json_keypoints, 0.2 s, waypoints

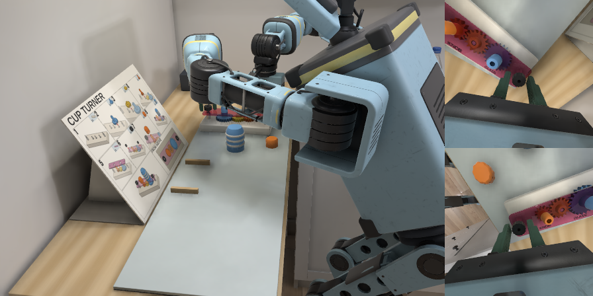R 399 -106 931, 0 1 -100, 98 20 0, 34. L 585 -45 933, 1 0 -100, 72 69 0, 34. Base. Camera -178 1049 1452, 49 -75 -45, -85 -53 -5
{"right": {"points": [399.2, -106.5, 1051.1, 372.4, -111.3, 931.1, 425.5, -100.3, 931.0]}, "left": {"points": [584.0, -44.7, 1052.9, 604.2, -26.4, 933.0, 565.1, -64.0, 932.9]}, "base": [0.0, 0.0, 0.000]}

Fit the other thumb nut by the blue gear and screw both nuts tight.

{"right": {"points": [399.2, -106.3, 1051.2, 374.9, -118.5, 931.2, 422.7, -92.9, 931.2]}, "left": {"points": [584.1, -45.8, 1052.0, 598.3, -22.4, 932.0, 571.5, -69.6, 931.9]}, "base": [0.1, -0.1, 0.000]}
